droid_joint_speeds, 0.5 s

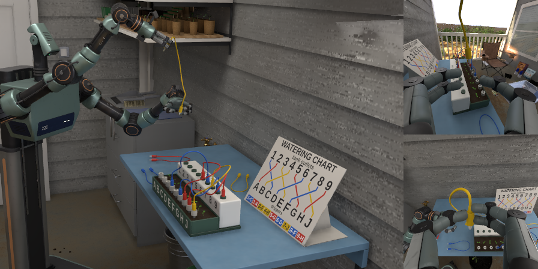R joints 116 -19 28 33 -87 76, 650 116 617, 53 66 -53, 78 -63 0, 5, tips 0 -13 129, 12 8 130, -12 11 130. L joints 36 36 98 95 -67 52, 630 230 314, 55 -82 -14, -83 -56 0, 28, tips 0 23 129, 12 -22 130, -12 -22 130. Torso joints 659. Base. Camera 1704 -1625 842, -44 85 -28, 89 46 2

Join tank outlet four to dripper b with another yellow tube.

[-0.03, 0.00, 0.05, -0.01, -0.02, 0.01, 1.00, 0.000, 0.000, 0.000, 0.000, 0.000, 0.000, 0.000, 0.000, 0.000, 0.01, -0.01, 0.00, -0.01, -0.01, 0.01, 0.78, 0.000, 0.000, 0.000, 0.000, 0.000, 0.000, 0.000, 0.000, 0.000, 0.000, 0.000, 0.000, 0.000]
